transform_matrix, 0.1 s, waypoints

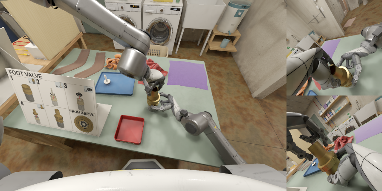R 465 -70 76, 25 92 -31, 97 -26 0, 56, tips 13 18 134, 25 90 138, 7 92 135, -11 46 61. L 472 -67 160, 1 1 -100, -59 81 0, 27, tips 14 -21 134, 16 -81 135, 7 -47 80, -11 -43 71. Camera 129 -2 592, 59 -2 -80, -3 -100 0
right matrix: 0.081 0.965 0.248 0.465 0.299 -0.261 0.918 -0.070 0.951 -0.001 -0.310 0.076; gripper: 0.056; thumb: 0.013 0.018 0.134; index: 0.025 0.090 0.138; middle: 0.007 0.092 0.135; ring: -0.011 0.046 0.061
left matrix: -0.808 -0.589 0.010 0.472 -0.589 0.808 0.013 -0.067 -0.016 0.005 -1.000 0.160; gripper: 0.027; thumb: 0.014 -0.021 0.134; index: 0.016 -0.081 0.135; middle: 0.007 -0.047 0.080; ring: -0.011 -0.043 0.071

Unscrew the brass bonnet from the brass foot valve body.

right matrix: 0.086 0.964 0.253 0.465 0.296 -0.267 0.917 -0.071 0.951 -0.004 -0.308 0.077; gripper: 0.042; thumb: 0.010 0.062 0.119; index: 0.025 0.082 0.137; middle: 0.006 0.060 0.126
left matrix: -0.816 -0.578 0.003 0.471 -0.578 0.816 -0.001 -0.068 -0.002 -0.003 -1.000 0.161; gripper: 0.028; thumb: 0.014 -0.020 0.134; middle: 0.007 -0.047 0.079; ring: -0.011 -0.044 0.070
